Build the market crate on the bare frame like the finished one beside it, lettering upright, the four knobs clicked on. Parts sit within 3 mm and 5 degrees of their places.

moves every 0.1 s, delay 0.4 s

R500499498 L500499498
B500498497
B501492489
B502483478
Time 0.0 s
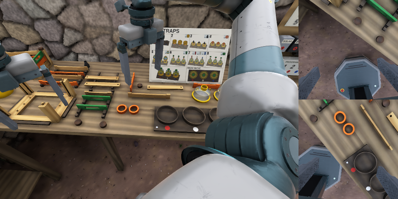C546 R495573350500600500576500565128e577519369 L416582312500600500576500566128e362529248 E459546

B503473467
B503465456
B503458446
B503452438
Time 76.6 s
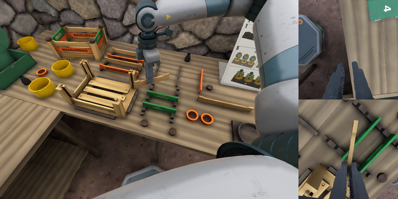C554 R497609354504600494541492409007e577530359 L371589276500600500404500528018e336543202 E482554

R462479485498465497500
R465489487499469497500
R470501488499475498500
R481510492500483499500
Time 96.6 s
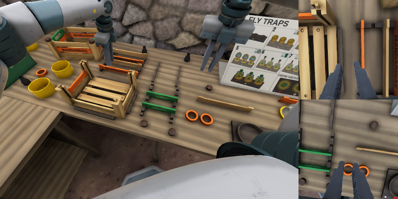C555 R561585346498600501596502472018e642538316 L450616396487599501521501598026e418544321 E482554

R508510498
hold
R500501499500500499500
hold
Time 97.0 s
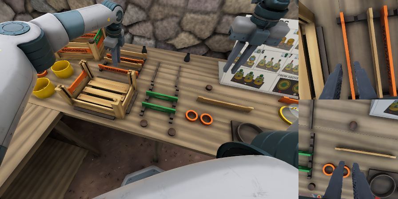C555 R578587344499600500596501472018e650544304 L453624401486599504528500596026e422548323 E482554

hold
hold
hold
R499499498 L499499498
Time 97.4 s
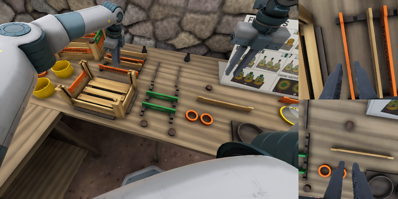C555 R580589344500600500596500472018e651545303 L453624401486599504528500596026e422548323 E482554

R497499498 L497499497
hold
hold
hold
hold
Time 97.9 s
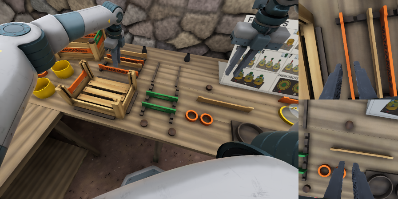C555 R580589344500600500596500472018e650545303 L453624401486599504528500596026e422548323 E482554

L499509499
L499519499
L499530499
L499532499
L499527499
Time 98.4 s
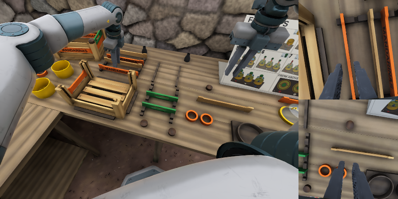C555 R579589344500600500596500472018e650545304 L452624401486599504528500596026e422548323 E482554

L499519499
L500510498
hold
hold
